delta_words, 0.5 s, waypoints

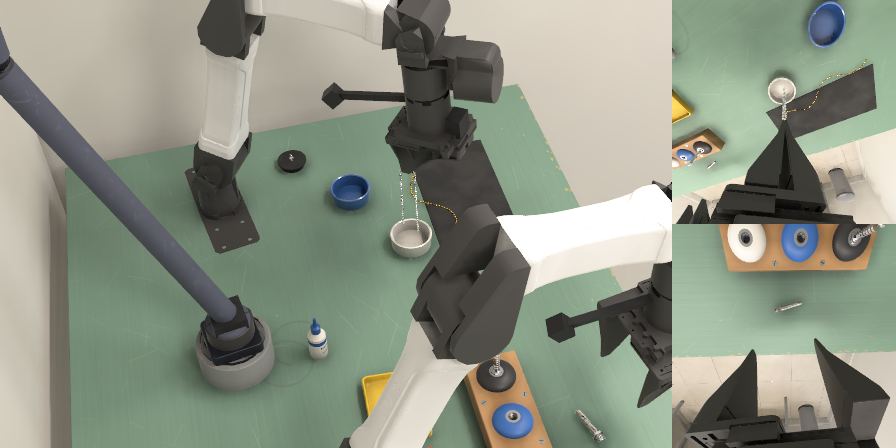R 249 1047 761, -2 100 3, -37 -3 93, 75. L 13 1015 1102, 6 100 -1, 47 -1 88, 0. Camera 1166, -6 71 70, 100 8 0

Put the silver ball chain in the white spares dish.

R right 0 L left 1 down 62 near 1 tipaway 1 tipleft 4
